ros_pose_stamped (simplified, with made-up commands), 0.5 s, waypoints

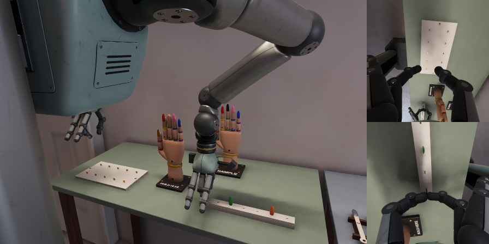R 361 -160 41, -9 0 -100, -100 -1 9, 0, tips 0 -10 128, 23 98 133, 0 6 130, -23 98 133. L 366 299 203, 0 0 -100, 100 -1 0, 27, tips 0 23 145, 23 -101 131, 0 -21 147, -23 -100 131. Base. Camera -251 -394 473, 86 43 -27, 43 -90 -5
right_pose: {position: {x: 0.3610, y: -0.1604, z: 0.0411}, orientation: {x: 0.708, y: -0.704, z: -0.029, w: 0.032}}
right_gripper: {position: 0.0000}
right_thumb: {thumb_x: 0.0000, thumb_y: -0.0098, thumb_z: 0.1280}
right_index: {index_x: 0.0230, index_y: 0.0982, index_z: 0.1332}
right_middle: {middle_x: 0.0000, middle_y: 0.0055, middle_z: 0.1297}
right_ring: {ring_x: -0.0230, ring_y: 0.0980, ring_z: 0.1333}
left_pose: {position: {x: 0.3658, y: 0.2992, z: 0.2028}, orientation: {x: 0.709, y: 0.705, z: -0.002, w: 0.000}}
left_gripper: {position: 0.0269}
left_thumb: {thumb_x: 0.0000, thumb_y: 0.0233, thumb_z: 0.1446}
left_index: {index_x: 0.0230, index_y: -0.1010, index_z: 0.1307}
left_middle: {middle_x: 0.0000, middle_y: -0.0213, middle_z: 0.1467}
left_ring: {ring_x: -0.0230, ring_y: -0.1002, ring_z: 0.1314}
base: {forward: 0.0000, left: 0.0000, turn_left: 0.000}

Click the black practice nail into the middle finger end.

right_pose: {position: {x: 0.3624, y: -0.1594, z: 0.0640}, orientation: {x: 0.708, y: -0.705, z: -0.028, w: 0.031}}
right_thumb: {thumb_x: 0.0000, thumb_y: 0.0043, thumb_z: 0.1190}
right_index: {index_x: 0.0230, index_y: 0.0871, index_z: 0.1407}
right_middle: {middle_x: 0.0000, middle_y: -0.0164, middle_z: 0.1137}
right_ring: {ring_x: -0.0230, ring_y: 0.0900, ring_z: 0.1396}
left_pose: {position: {x: 0.3659, y: 0.2991, z: 0.2028}, orientation: {x: 0.709, y: 0.705, z: -0.002, w: 0.000}}
left_gripper: {position: 0.0267}
left_thumb: {thumb_x: 0.0000, thumb_y: 0.0232, thumb_z: 0.1443}
left_index: {index_x: 0.0230, index_y: -0.1029, index_z: 0.1288}
left_middle: {middle_x: 0.0000, middle_y: -0.0209, middle_z: 0.1463}
left_ring: {ring_x: -0.0230, ring_y: -0.1032, ring_z: 0.1284}
